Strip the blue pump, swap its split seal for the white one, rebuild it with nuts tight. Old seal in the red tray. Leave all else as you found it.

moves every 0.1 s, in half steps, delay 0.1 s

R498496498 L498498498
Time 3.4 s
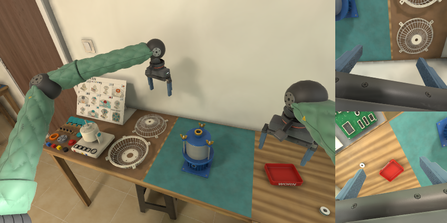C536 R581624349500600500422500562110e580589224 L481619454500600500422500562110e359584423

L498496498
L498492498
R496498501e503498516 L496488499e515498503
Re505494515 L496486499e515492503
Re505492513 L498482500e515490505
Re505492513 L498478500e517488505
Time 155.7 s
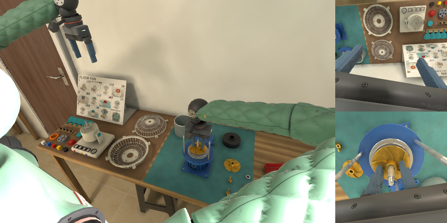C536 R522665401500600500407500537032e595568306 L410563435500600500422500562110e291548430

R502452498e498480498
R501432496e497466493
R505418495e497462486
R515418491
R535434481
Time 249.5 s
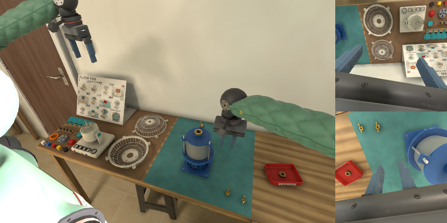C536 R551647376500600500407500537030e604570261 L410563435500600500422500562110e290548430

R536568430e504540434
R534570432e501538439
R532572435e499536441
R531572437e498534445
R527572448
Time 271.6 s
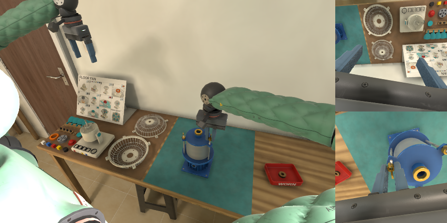C536 R533642388500600500407500538014e601564284 L410563435500600500422500562110e291548430

R500500498
R500504498
R501508496
R501508496
R501508496
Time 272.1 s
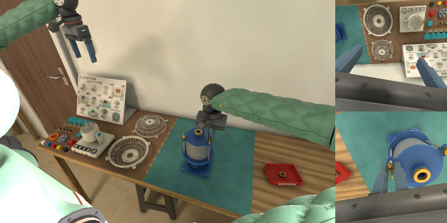C536 R533644388500600500407500538014e601565284 L410563435500600500422500562110e291548430

R500508498
R500510498
R502510498
R502508498
R502508498
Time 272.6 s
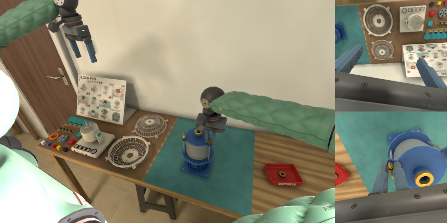C536 R533647388500600500407500538014e601567285 L410563435500600500422500562110e291548430

R502506498
hold
hold
R502500498500500500514
R502498498
hold
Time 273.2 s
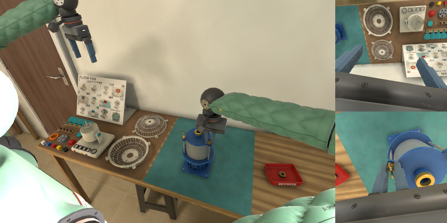C536 R533647388500600500407500538026e601567285 L410563435500600500422500562110e291548430

R499496496
R499486496
R499476496
R499468496
R500466498500498502472
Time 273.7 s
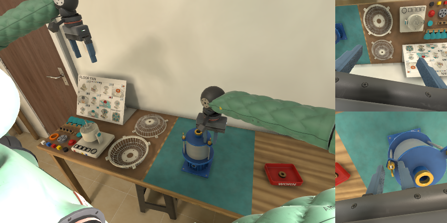C536 R533644388500600500407500537028e601566284 L410563435500600500422500562110e291548430

R492476501e496486511
R482492503500500500500e494490523
R475500507
R475504509
R485514505
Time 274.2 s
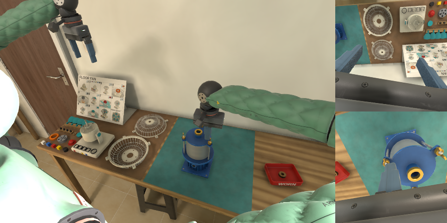C536 R529641390500600500407500537000e600564288 L410563435500600500422500562110e291548430

R496522501
R514516510
R530504519
R539498511
R542498496
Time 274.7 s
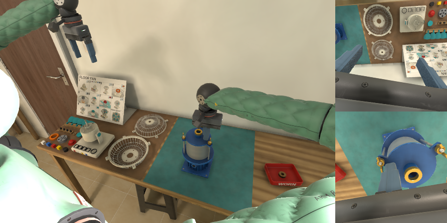C536 R532645393500600500407500537000e600566289 L410563435500600500422500562110e291548430

R537498479e507504472
R528498464e506502468
R510496457e508504466
R491498455e505504475
R476498462
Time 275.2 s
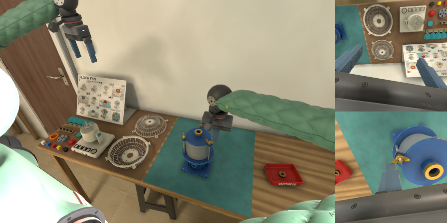C536 R538645386500600500407500537000e602567279 L410563435500600500422500562110e290548430

R463498475
R458498496
R460498514
R469498528
R483498540
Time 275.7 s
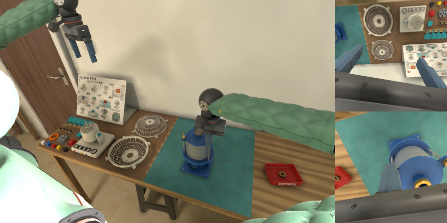C536 R529645385500600500407500537000e601566285 L410563435500600500422500562110e291548430

R504498540e491498540
R520498533e494496523
R537496522e501504504
R544496506
R542498484
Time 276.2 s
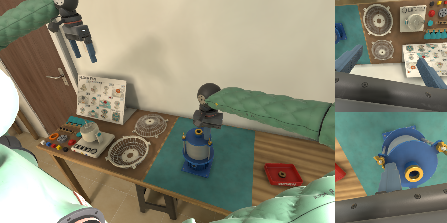C536 R533645394500600500407500537000e600566288 L410563435500600500422500562110e291548430

R535498469
R518498458
R502498455
R482498461
R468498469e499496504
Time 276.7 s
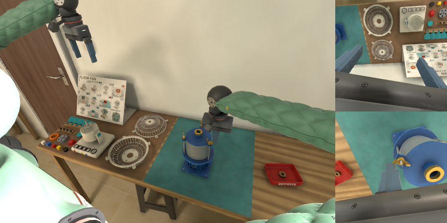C536 R538645385500600500407500537000e602568278 L410563435500600500422500562110e290548430

R461498487
R458498504
R463498521
R476498535
R495498540
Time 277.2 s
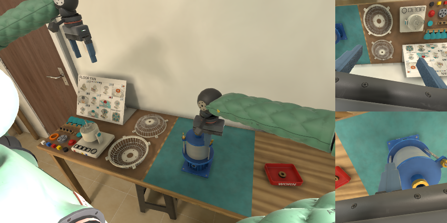C536 R528645386500600500407500537000e601566287 L410563435500600500422500562110e291548430

R513498538e494502532
R530498529e497500515
R541498513
R543496492
R540496476
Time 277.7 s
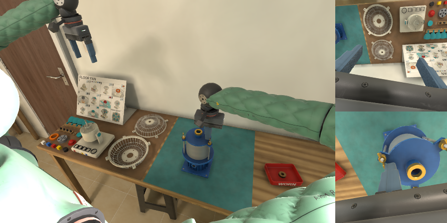C536 R534645393500600499407500537000e601566287 L410563435500600500422500562110e291548430

R526498465
R510498455
R489498455
R473498464e501500496
R462498481e497494517
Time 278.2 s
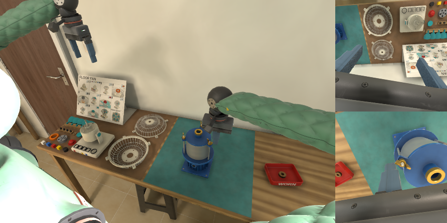C536 R537645384500600500407500537000e602567278 L410563435500600500422500562110e290548430

R458498496
R462498513
R469498528
R487498537
R502498540
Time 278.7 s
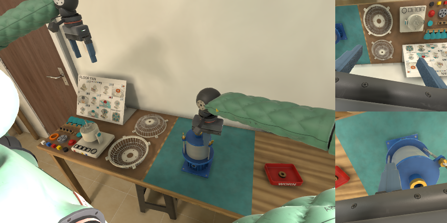C536 R527645387500600500407500537000e600566288 L410563435500600500422500562110e291548430

R510498529
R513496516
R509488502e497494507
R504480497
R504474491
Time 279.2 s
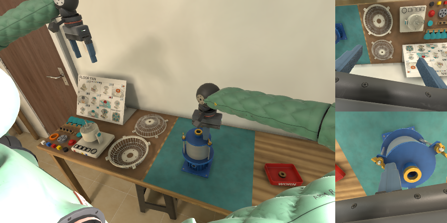C536 R529644393500600500407500537000e600565290 L410563435500600500422500562110e291548430

R508472486502500500530
R511482484
R509494484
hold
R501498496
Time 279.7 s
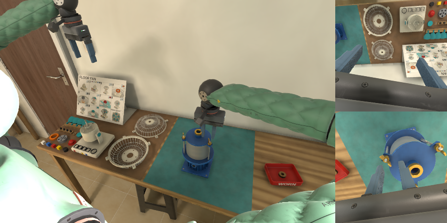C536 R531640390500600501407500537030e600564286 L410563435500600500422500562110e291548430

hold
hold
R501498496
hold
hold
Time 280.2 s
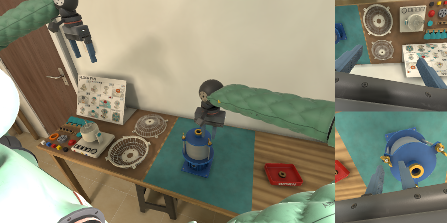C536 R531640390500600500407500537030e600564285 L410563435500600500422500562110e291548430

hold
hold
R505500493500498500500
R508504486500494500500
R506516487500488500500
R504528491500484500500
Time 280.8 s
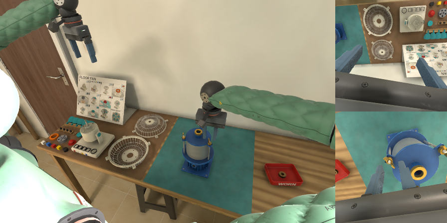C536 R533642388500600500405500532030e601565284 L410563435500600500422500562110e291548430

R503530495500486500500
R502522498500490500500e499512515
R500514498500494500500e498504513
hold
R499500496
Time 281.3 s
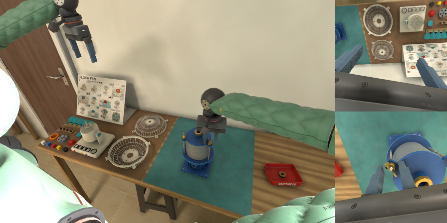C536 R533648388500600500403500524030e601568285 L410563435500600500422500562110e290548430

R501498496500500500476
hold
hold
hold
hold
hold
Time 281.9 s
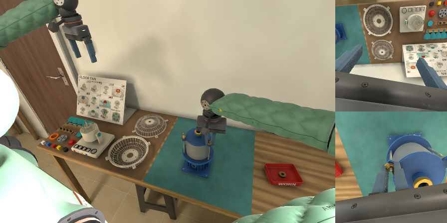C536 R533648388500600500403500524013e601568285 L410563435500600500422500562110e291548430

R502498498500504500500
R502498498500524500500
R502498498500544500500
R502498498500552500500
R502498498500554500500e498496509
R502498498500556500500
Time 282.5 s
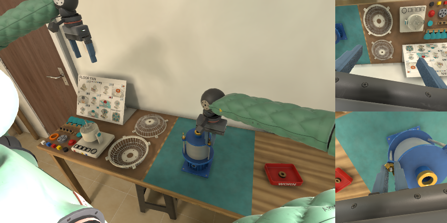C536 R533648388500600500416500554013e601567285 L410563435500600500422500562110e291548430

R500498498500556500500
R500498498500554500500
R500498498500550500500
R500498498500532500500
hold
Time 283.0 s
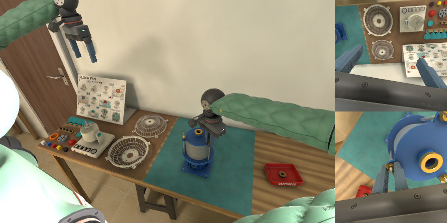C536 R533648388500600500450500587013e601567285 L410563435500600500422500562110e291548430

hold
R500496498502502500517
hold
hold
R500494498
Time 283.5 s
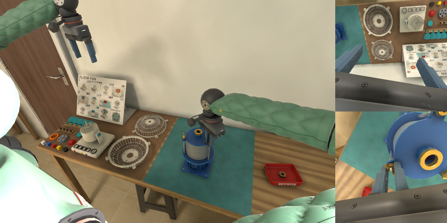C536 R533648388500600500452500588030e601567285 L410563435500600500422500562110e291548430

R501484496e497488505
R501474496500498500500e497486505
R496462499500488500500e496488509
R488458502500476500500e495488515
R471470510500468500500e492490532
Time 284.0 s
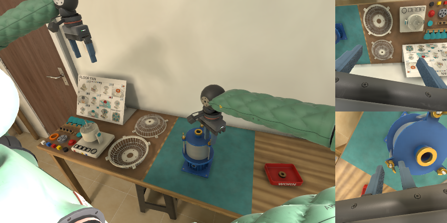C536 R532642388500600500447500585030e600563285 L410563435500600500422500562110e291548430

R456486516500464500500
R446494518500464500500
R445496519500464500500
R446498518500464500500
R446498518500464502500e483502558
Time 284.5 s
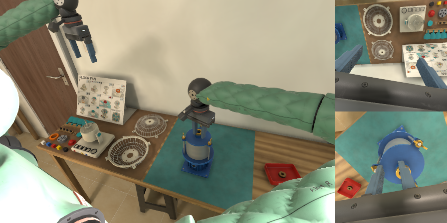C536 R519639394500600500421500562030e597562298 L410563435500600500422500562110e291548430

R446498518500464502500e481500559
R450502516500466500500e480502557
R461518511500470500500e485512548
R479530506502476500500
R492534500502486500500
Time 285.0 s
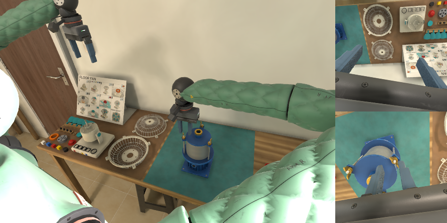C536 R506642399500600500406500534030e593563310 L410563435500600500422500562110e291548430

R499532496
R502520498
R500506498
hold
hold
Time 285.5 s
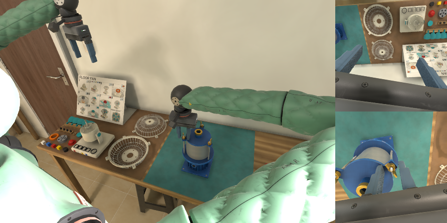C536 R506648399500600500405500531030e593566311 L410563435500600500422500562110e291548430

R502498498500500500476
hold
hold
hold
hold
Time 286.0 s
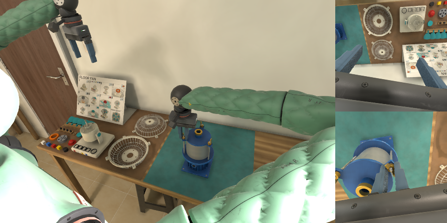C536 R506648399500600500405500531013e593566311 L410563435500600500422500562110e291548430

hold
R499496496500504500500
R499496496500528500500
R499496496500554500500e497498507
R499496496500564500500
R499496496500568500500
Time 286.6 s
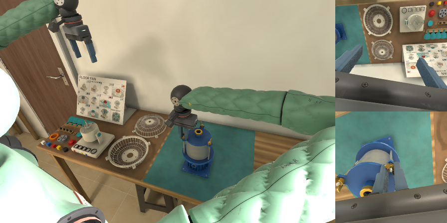C536 R506648399500600500417500555013e593565311 L410563435500600500422500562110e291548430

R499496496500568500500e496498509
R499496496500562502500
R500496498500538502500
R500496498500516500500
hold
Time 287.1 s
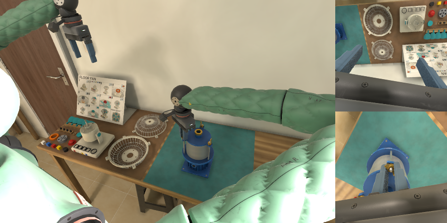C536 R506648399500600500452500587013e593564311 L410563435500600500422500562110e291548430

hold
R500496498500502500517
R500494498
hold
R501494496
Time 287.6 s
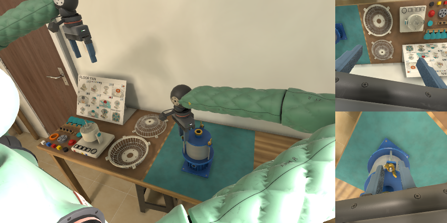C536 R506648399500600500453500588030e592564312 L410563435500600500422500562110e291548430

R501488496
R502478498500498500500
R504464499500486500500
R506458501500474500500e499484496
R518468511502468502500e499492496
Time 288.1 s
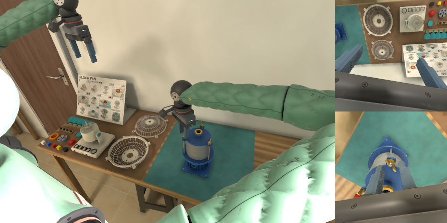C536 R507641399500600500444500583030e592561310 L410563435500600500422500562110e291548430

R530484521500468500500
R538494527500468500500
R540496529500466500500
R542498529500466500500
R540498527502466500500
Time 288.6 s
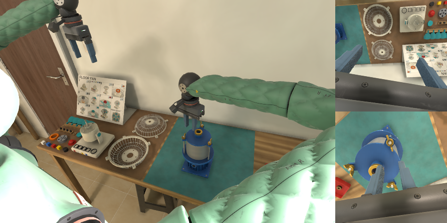C536 R516639407500600500421500561030e593563309 L410563435500600500422500562110e291548430

R538496527502464500500
R538496527500466500500e496508513
R538498527500466500500
R535502526502468500500
R528518517502472500500
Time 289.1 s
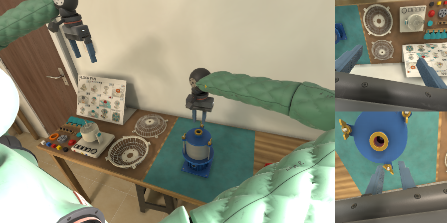C536 R527640415499600500405499532030e594565309 L410563435500600500422500562110e291548430

R516532507500478498500
R504534501500488498500
R500528498
R501516496
R501506496
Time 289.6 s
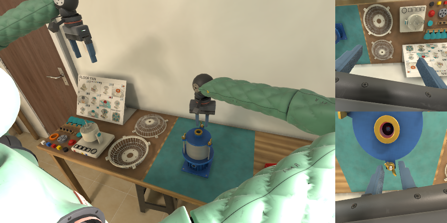C536 R529648417500600500402500522030e594570310 L410563435500600500422500562110e291548430

hold
R500498498500500500476
R500498498
hold
hold
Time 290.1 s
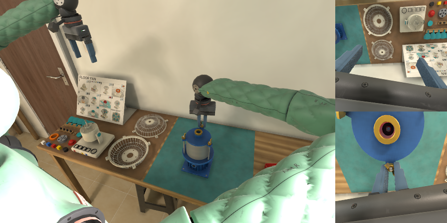C536 R529648417500600500402501522013e594570311 L410563435500600500422500562110e291548430

R499498496500504502500
R499498496500522502500e497498507
R499498496500544500500
R499498496500554500500
R500498498500556500500
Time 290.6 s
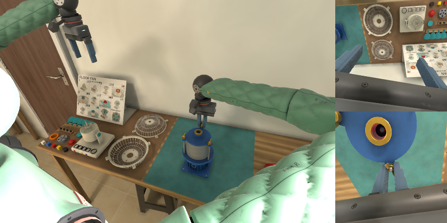C536 R529648417500600500412500548013e594569311 L410563435500600500422500562110e291548430

R499498496500554500500
R500498498500554500500e496496509
R500498498500556500500
R500498498500552500500
R500498498502532500500
